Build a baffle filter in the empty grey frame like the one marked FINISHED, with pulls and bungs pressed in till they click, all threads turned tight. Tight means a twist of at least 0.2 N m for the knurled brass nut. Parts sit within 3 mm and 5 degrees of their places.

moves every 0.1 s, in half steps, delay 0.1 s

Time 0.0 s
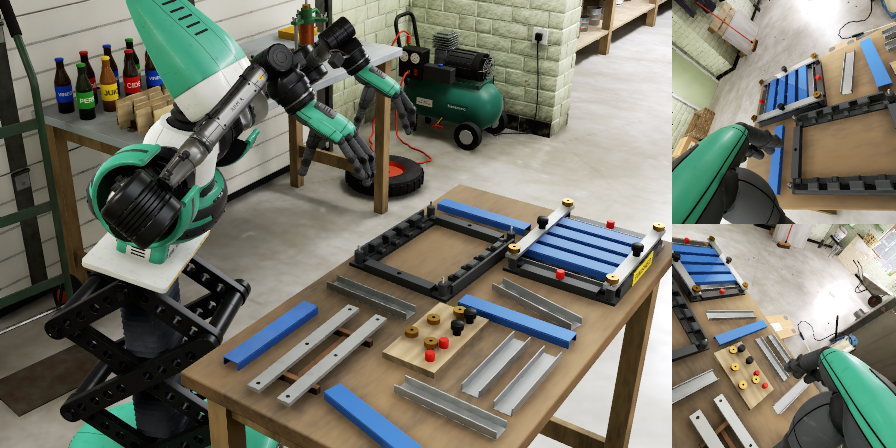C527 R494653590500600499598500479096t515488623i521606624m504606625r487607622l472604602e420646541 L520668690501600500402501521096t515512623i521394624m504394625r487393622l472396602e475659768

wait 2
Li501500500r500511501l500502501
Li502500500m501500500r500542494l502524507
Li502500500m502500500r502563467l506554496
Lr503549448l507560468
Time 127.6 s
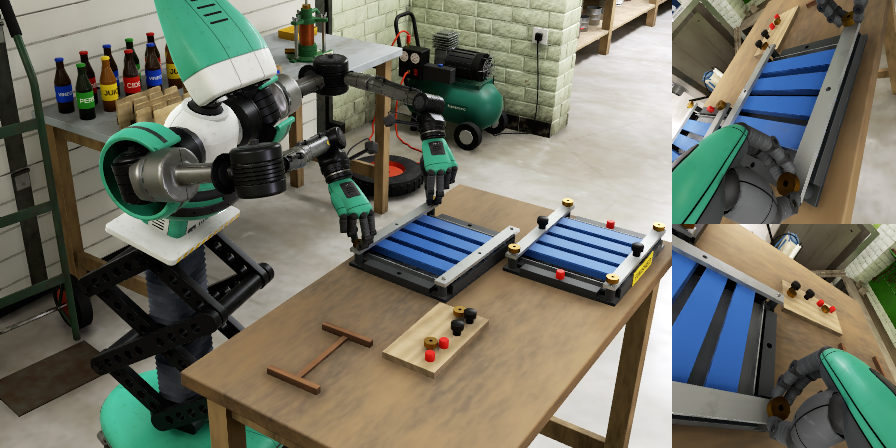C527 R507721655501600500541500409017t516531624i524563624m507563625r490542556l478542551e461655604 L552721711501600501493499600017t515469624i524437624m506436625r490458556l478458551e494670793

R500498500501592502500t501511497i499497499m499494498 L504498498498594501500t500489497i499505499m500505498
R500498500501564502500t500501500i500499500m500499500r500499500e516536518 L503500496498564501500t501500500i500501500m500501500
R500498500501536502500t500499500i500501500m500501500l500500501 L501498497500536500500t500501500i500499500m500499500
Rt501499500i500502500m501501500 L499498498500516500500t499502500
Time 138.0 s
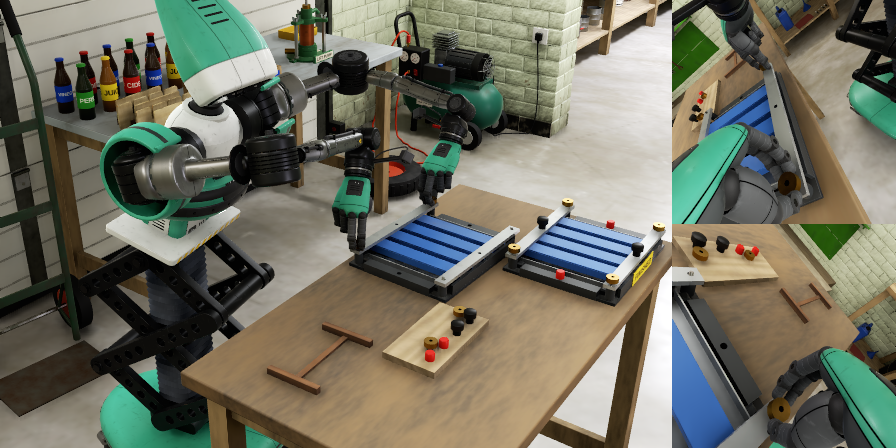C527 R507721655499600500475499403020t514529624i523563625m506564626r490543556l478542551e466657614 L552721710500600500556500583018t518469624i524436625m506435625r490457556l478458551e505666781

Rt501498500i500502500m500501500 Lt499502500i500498500m500497500
R500500500t501496500i500504500m500503500 Lt499502500i500497500m500497500
Rt500497500m500503499 Li500499500
Ri500501500m500503499r500500501l500500501
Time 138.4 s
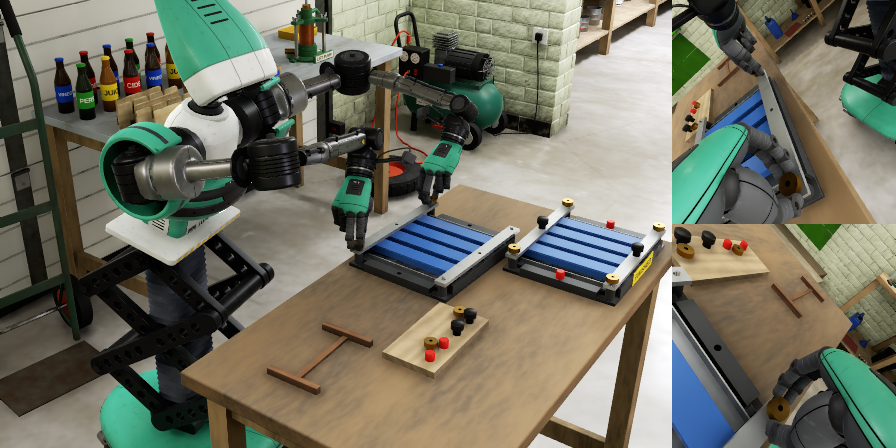C527 R507721655500600499471499404025t515526624i523566625m506566626r490542556l478542551e466658614 L552721710500600499559500580024t517472624i524433625m506432625r490457556l478458551e506666780

R500500500500480500500i500501500m500502500r500499504l500498503e495488496 L500500500500482500500i500501500
R500500500502452499500r500499503l501497504e485454492 L498500501500454500500
R498498501502426499500r500499506l500499504e475432486 L496498502502424499500
R497496499500404500500i500501501l500500503 L496498502502402499500t499502500r500501502l500501501
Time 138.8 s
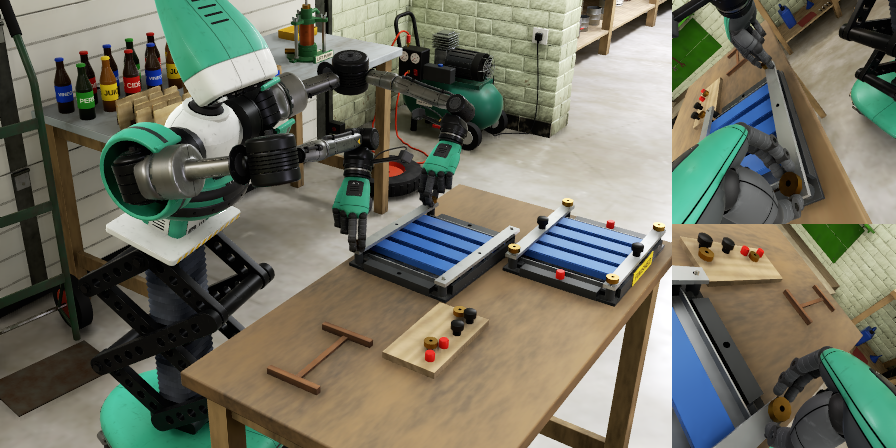C527 R507722655500600500488500401029t515525624i523568625m506569625r490541559l478540553e465654614 L553721710500600500546500589025t517472624i524433625m506431625r490457556l478458551e503666783

R497496499500396500500r500499504l500500502 L498498501499398498500i500499500r500502503
R497500499500400500500r500500502l500500502 L499500498499400498500l500501501
R499500498500404500500r500500502 L501498497500402500500i500499500r500501503l500500501
R499500498500406500500r500500502l501500502e449496429 L499498498500406500500t499501500i500499500r500502503l501502505
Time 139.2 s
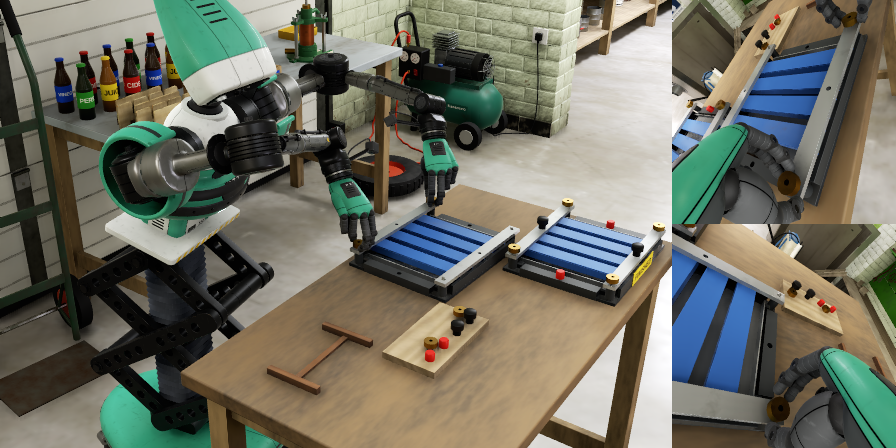C527 R507721655500600500558500418030t515524624i524569626m506569625r490540564l478539557e457647603 L552721711500600501474499597027t516474624i524433625m506431625r490459558l478459552e491672795

R499498498501408497500 L498498501499406498500i500499500r500500505
R499498498502408499500e441510430 L500498500499404498500i500499500l500500502
R499500498500406500500l500500501 L500498500502404499500r500499503l500500502
R499500498502406499500e444520446 L500500500502406499500t500501500i500499500m500499500r500500502l501501503
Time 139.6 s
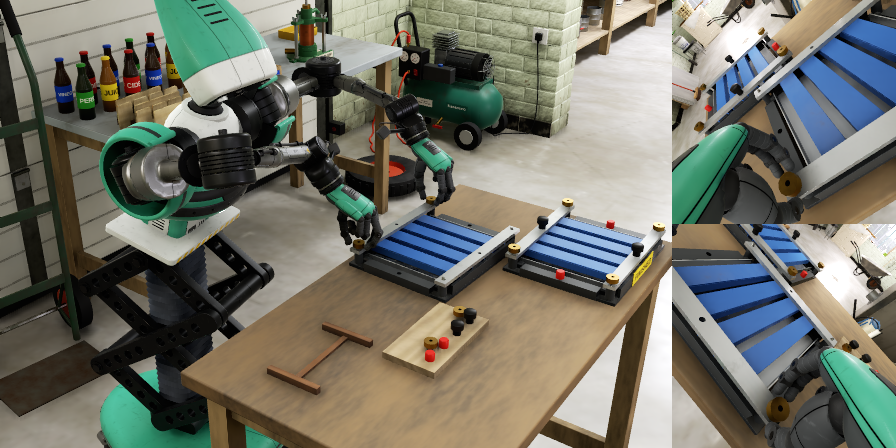C527 R506721655500600499599500484030t515524624i524569626m506569625r490540566l479539559e443648585 L552721710500600499413500549029t515475624i524432625m506431625r490460564l478460556e489673796

R501500497503410501500 L502502499502408499500r500500502
R501500497503414501500 L502500499503412501500
R502502499502420499500e485518481 L500502500503418501500e558458438
R504498498502426499500 L500500500503422501500
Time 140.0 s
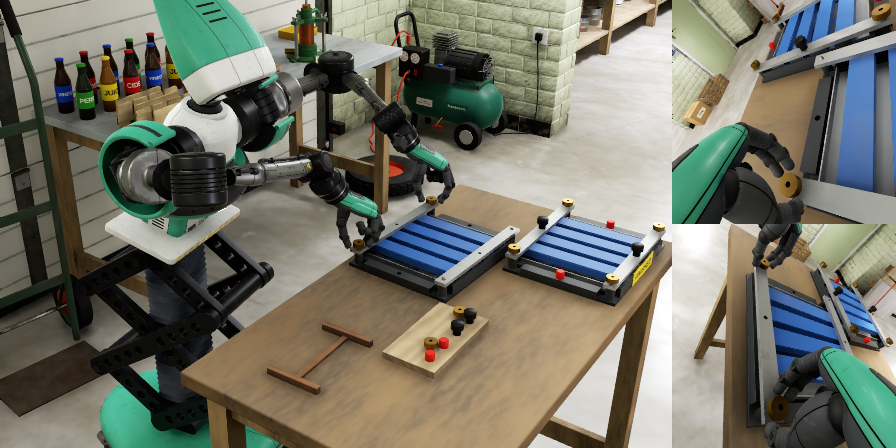C527 R506722655499600499591501543030t515524624i524569626m506569625r490540566l479539559e436651578 L552721710500600499400500493030t515476624i524431625m506430625r490460566l479461559e497668790

R504496498502426499500e505566484 L501498502503422501500
R503500501503418501500e518604486 L500502500503418501500e548472428
R500502500501412502500i500498500m500499500e531600504 L499502498503412501500t500499500m500501500
R499498498502418499500t500506500i500494500m500493500 L499496498503418501500t500493500i500506500m500506500
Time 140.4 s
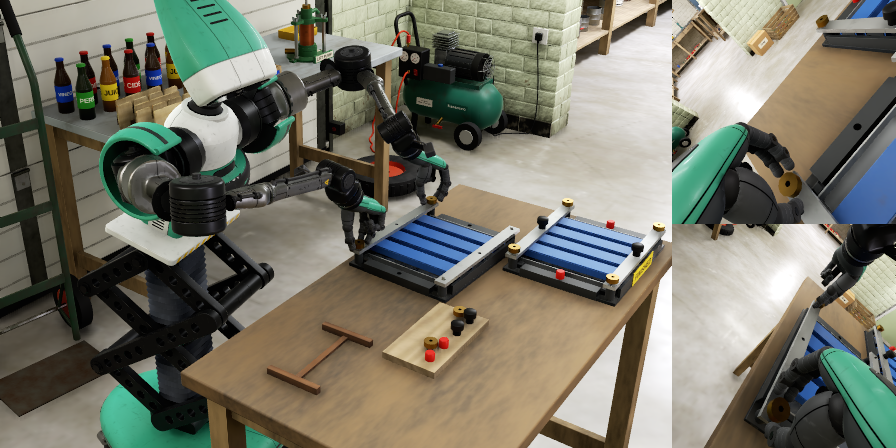C527 R506722655499600500552501585030t515524624i524569626m506569625r490540566l479539559e437664575 L552721710500600499421500438030t515476624i524431625m506430625r490460566l479461559e508661776

R498500501502428499500t500511500i500494500m500489500 L498500501501428502500t500489500i500511500m500512500
R501500502500450500500t500510500i500493499m500494499 L499500503501452502500t500494500i500506500m500505500
R501502502t500501500m500498499 L500502500501480502500t501493498i499501499m500503498r500500499l500499499
R498504501t500514496i499493498m500493497r500500498l500500499 Lt503480492i498505497m499508495r500500497l500499498
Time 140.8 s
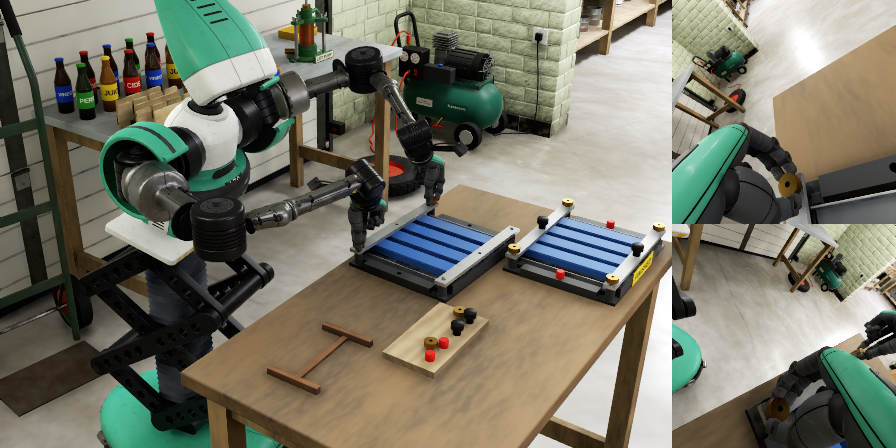C527 R506721655499600500501500600019t516529625i524563626m506563626r490540566l479539559e444675580 L552721710500600500463500407019t515471625i524437625m506436626r490460566l479461559e514660764

R500504500499500498500t502526490i498488496m500488495r500500497l500500497 Lt504470486i498511495m499514493l501500497
R500502500t503533485i497485494m499485492l501500497 Lt503472488i498512496r500500497l501500497
Rt502531486m499485493r500500497 L499500503t503472488i498514495m500516493r500500497
Rt501530487i498484494m499484493r500500497l501501498 Lr500500497l500500498
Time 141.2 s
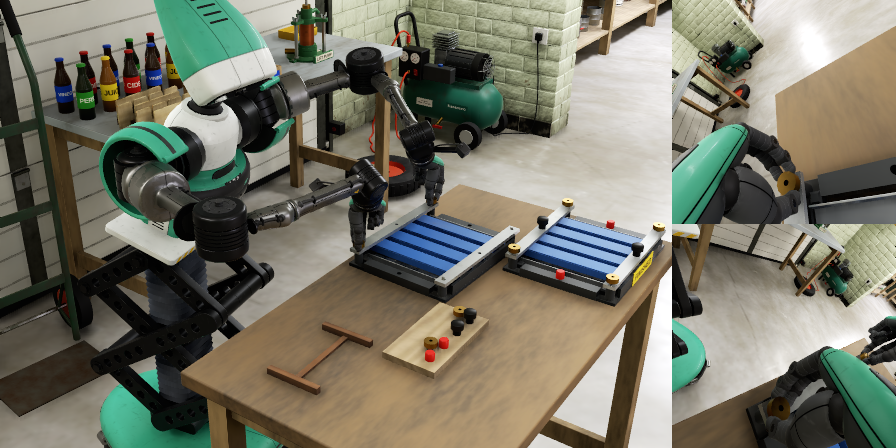C527 R506722654500600500501500600016t516531624i524562625m506562625r490540563l479539557e444675580 L552721710500600500464500407016t516467623i523437624m506435625r490460563l479461556e514660764

R500500500500512500500t500525491i499487496m500487495l500500498 L499500503500510500500r500500497l500500498
R502502499500528500500t501528489i498486495m500485494r500500497l500500498e484488486 L498502501500524500500
R502502499498552501500t502531487i497485495m500484493l500500498 L498502501500546500500t502471488i498513496m499515494r500499497l500499498e486498530
R502502499498576501500t503532486m500483492r500501497l500501498 L501502502498568501500
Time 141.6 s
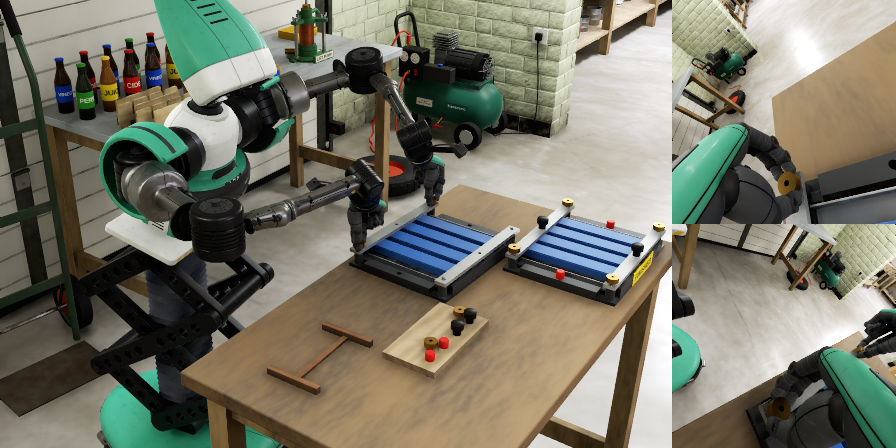C527 R506722655500600500511500599016t515531624i524561625m506562625r491540560l479540554e442674579 L552721710500600500456500410016t517468624i523437624m507436625r491460560l479461554e513660766

R502502499499588498500l500501498e459444478 L499502503498580501500
R501502497499586498500l500501498 L499502503500578500500t500471488m499514494r499499499l500499499
R501502497500580500500r499501499 L500502500500574500500
R501502497500570500500 L500502500500580500500
